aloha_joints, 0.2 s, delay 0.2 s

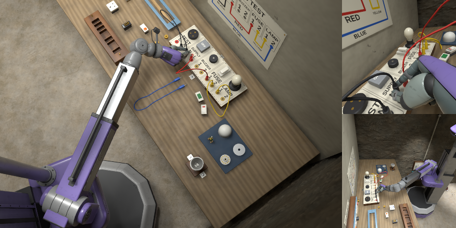R joints -46 93 215 -56 -70 138, 727 472 73, 69 33 -65, 43 -90 0, 0, tips 14 41 122, 16 64 123, 7 33 73, -8 29 66, -17 31 59. Torso joints 461. Base. Camera 478 -188 1391, 6 29 -96, 93 -37 -6
[-0.804, 1.617, 0.215, -0.970, -1.230, 2.402, 0.00, 0.014, 0.041, 0.122, 0.016, 0.064, 0.123, 0.007, 0.033, 0.073, -0.008, 0.029, 0.066, -0.017, 0.031, 0.059, 0.461, 0.000, 0.000, 0.000]

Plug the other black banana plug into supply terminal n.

[-0.805, 1.612, 0.215, -0.971, -1.226, 2.406, 0.00, 0.016, 0.049, 0.119, 0.016, 0.059, 0.121, 0.007, 0.034, 0.073, -0.008, 0.029, 0.065, -0.016, 0.031, 0.060, 0.461, 0.000, 0.000, 0.000]
